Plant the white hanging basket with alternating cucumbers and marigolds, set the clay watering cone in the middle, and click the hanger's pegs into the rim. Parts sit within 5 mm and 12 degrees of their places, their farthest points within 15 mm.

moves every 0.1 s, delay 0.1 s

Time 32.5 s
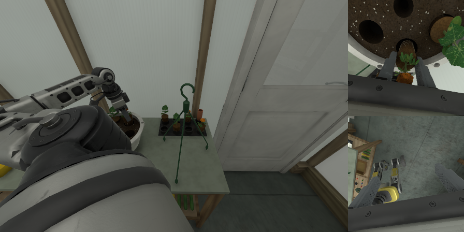C538 R608505207500600500557500418110e571477152 L442594363515598509449500586037e399546295 E555538

L500514499
L500510500
L500506500
L500502500
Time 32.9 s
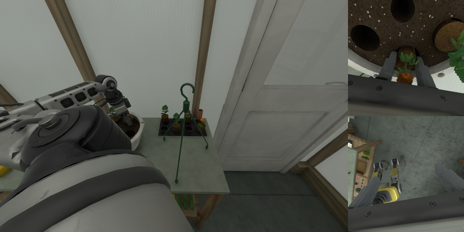C538 R608505207500600500557500418110e571477152 L442599363515598509449500586037e399547294 E555538

hold
hold
L500500500500500500519
hold
hold
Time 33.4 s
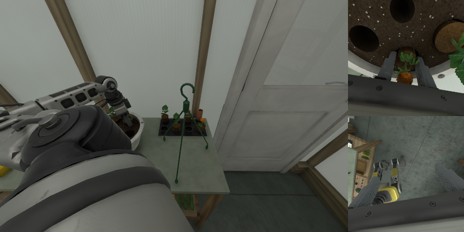C538 R608505207500600500557500418110e571477152 L442599363515598509449500586056e399547294 E555538

hold
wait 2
L500492500500500500503
L500482500
L503469501e501497505
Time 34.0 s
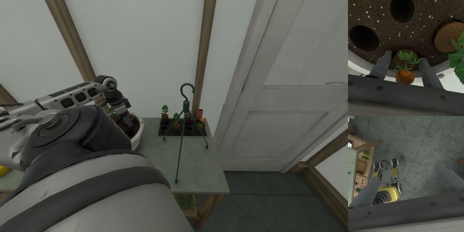C538 R608505207500600500557500418110e571477152 L442597363515598509449500586059e399546295 E555538

L509461501500501499500e503496511
L528466504501502498500e505494519
L546478507502503496500e509496527
L558491509503503495500e513497532
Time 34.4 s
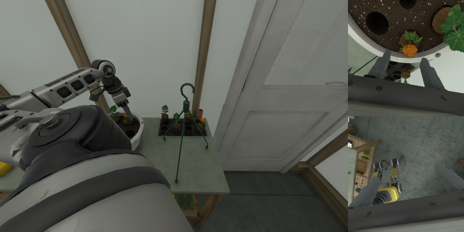C538 R608505207500600500557500418110e571477152 L450583364517598510451500587059e402544302 E555538

L561502509503504495500e515497533
L562506509503504494500e518496534
L562507509503504494500
L562507509503504494500
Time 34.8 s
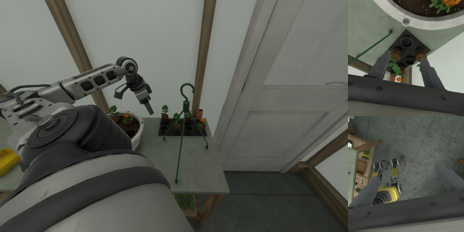C538 R608505207500600500557500418110e571477152 L477583368526596513456500590059e409542317 E555538

L562507508502503494500
L562506509502503494500
L562507509503504494500
L562507509503504493500
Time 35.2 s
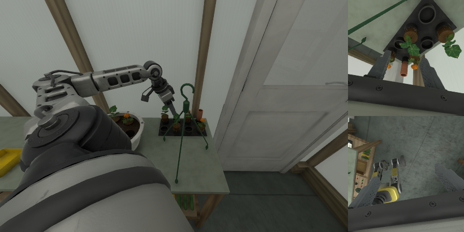C538 R608505207500600500557500418110e571477152 L504586372534593514461500592059e423536333 E555538

L562507509503504493500
L562506510503503494500
L559509509503503494500
L547518507502503495500e539494515
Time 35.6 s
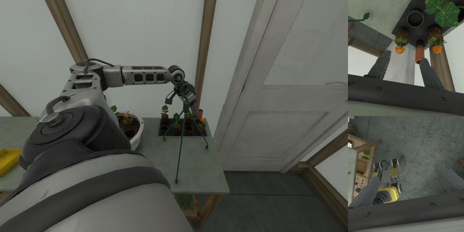C538 R608505207500600500557500418110e571477152 L531589375543589515466500594059e442532344 E555538

L532526505502502496500e530497510
L516524504
L504519502
L500510502
